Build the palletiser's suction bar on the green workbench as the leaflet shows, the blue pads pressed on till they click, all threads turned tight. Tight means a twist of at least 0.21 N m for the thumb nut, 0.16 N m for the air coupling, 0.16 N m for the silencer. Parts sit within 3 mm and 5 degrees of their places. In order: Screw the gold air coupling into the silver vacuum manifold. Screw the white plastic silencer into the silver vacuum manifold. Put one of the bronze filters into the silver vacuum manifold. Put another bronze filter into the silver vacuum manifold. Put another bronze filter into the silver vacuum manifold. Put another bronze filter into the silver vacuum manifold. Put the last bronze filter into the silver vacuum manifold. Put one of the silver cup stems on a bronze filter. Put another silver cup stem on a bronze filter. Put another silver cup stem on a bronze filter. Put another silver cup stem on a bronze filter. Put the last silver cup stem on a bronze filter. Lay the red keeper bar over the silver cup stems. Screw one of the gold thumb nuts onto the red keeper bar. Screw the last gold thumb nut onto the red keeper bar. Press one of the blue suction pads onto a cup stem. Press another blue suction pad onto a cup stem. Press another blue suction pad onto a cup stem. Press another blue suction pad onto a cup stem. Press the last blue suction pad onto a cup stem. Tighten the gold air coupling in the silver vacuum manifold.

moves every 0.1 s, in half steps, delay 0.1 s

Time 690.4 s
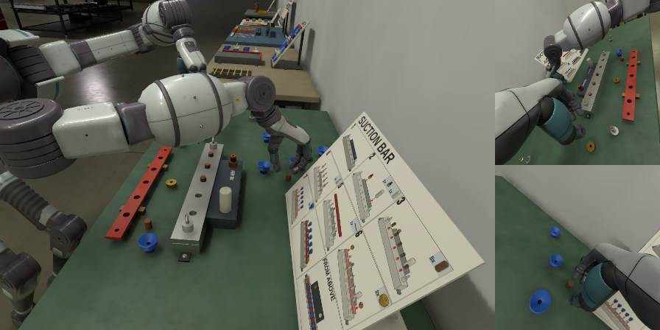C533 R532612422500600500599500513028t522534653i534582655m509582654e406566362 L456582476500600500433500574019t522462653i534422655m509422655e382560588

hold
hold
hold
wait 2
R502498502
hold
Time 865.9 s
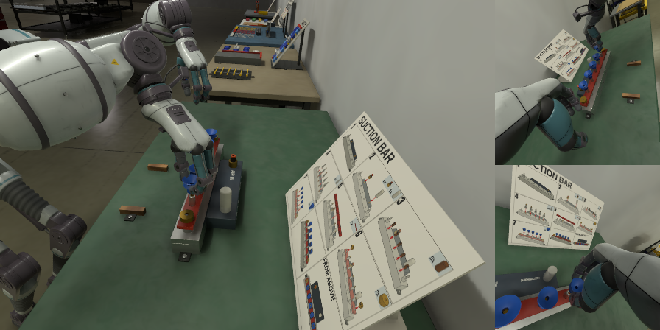C533 R473590372499600500573500432028t521533653i534580655m508583654e377554305 L457582476500600501433500574050t522477653i534407654m509407654e383560587

hold
hold
R498500502502500498500
R495502505
R497504504502500498500
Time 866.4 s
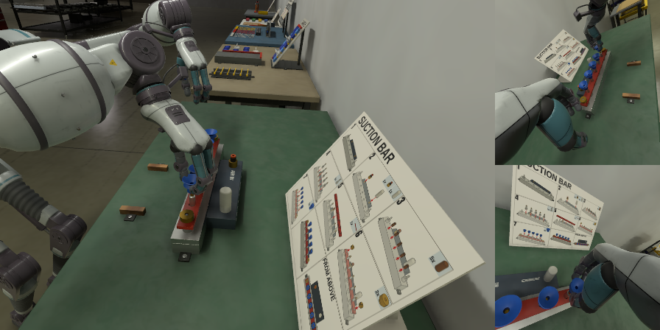C533 R473591373501600501573500432028t521533653i534580655m508582654e377555305 L457582476500600500433500574050t522477653i534407654m509407654e382561587

R500504502
R500506500
R500508500
R500510500
R498510500
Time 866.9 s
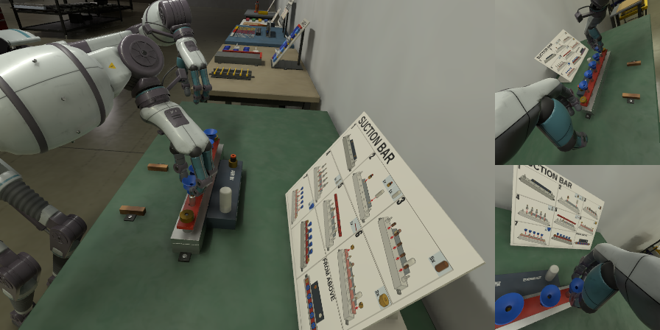C533 R473592373501600501573500432028t521533653i534580655m508582654e377556304 L457582476500600500433500574050t522477653i534407654m509407654e382560587

R498508500
hold
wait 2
R500502500t502519495i498490497m500492497
R500506500t503526493i498487496m500488496
R500510500t503527492i498486496
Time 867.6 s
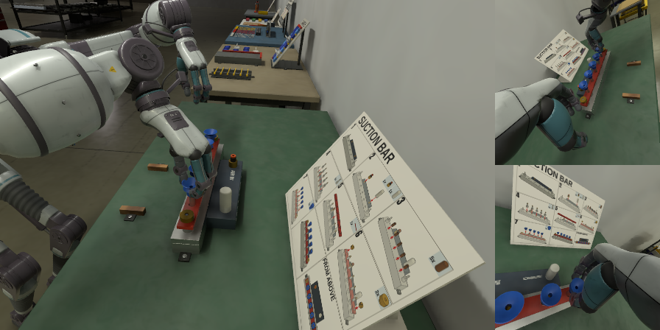C533 R473594373501600501573500432027t521533653i534580655m508582654e377557304 L457582476500600500433500574050t522477653i534407654m509407654e382560587

R500512500
R500516500t503528491i497485495m500487495e498502498
R502522500t503531490i497484495m500485495e498502498
R502524500t504535488i497482494m499484494
R502526500t504537487i497481494m499483494
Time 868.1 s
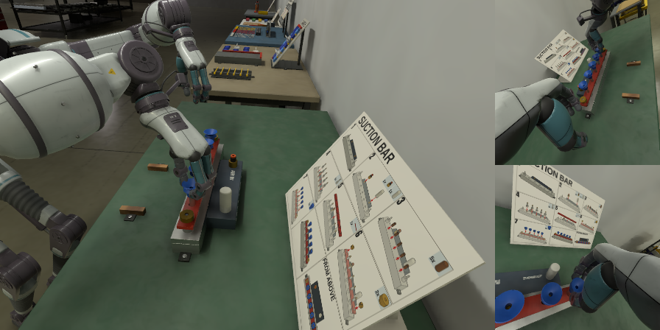C533 R473594373502600501573499432026t521534653i534579654m509582654e376557304 L456582476500600500433500574050t522477653i534407654m509407654e383561587

hold
hold
R502518500t502519495i498490497m500491497
R502510498t500499500i500499500m500499500
R502504500i500501500m500501500
R500500500
